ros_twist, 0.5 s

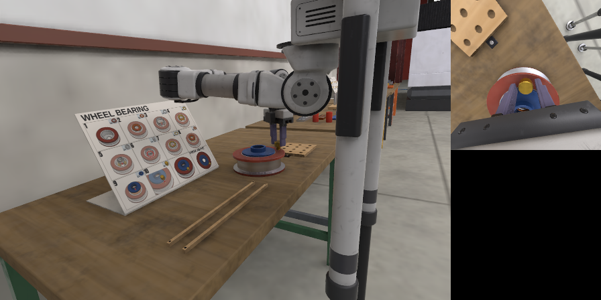R 426 -257 92, 0 0 -100, -90 44 0, 37. Base. Camera 37 624 324, 56 -79 -25, -82 -56 -7

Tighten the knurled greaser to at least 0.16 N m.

twist: {linear: {x: 0.000, y: 0.000, z: 0.000}, angular: {x: 0.00, y: 0.00, z: 0.69}}
gripper: {position: 0.037}
cmd_vel: {linear: {x: 0.000, y: 0.000}, angular: {z: 0.000}}
